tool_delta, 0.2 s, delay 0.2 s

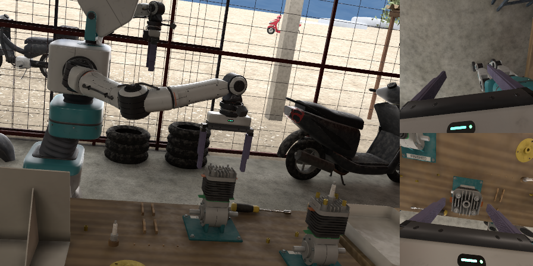R 125 418 1300, 0 100 0, -98 0 -18, 128. L -200 222 2014, 0 100 0, 18 0 -98, 128. Base. Camera 638, 3 24 97, 99 -14 0

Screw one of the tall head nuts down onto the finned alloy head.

R500500467 L500500500 B500500500
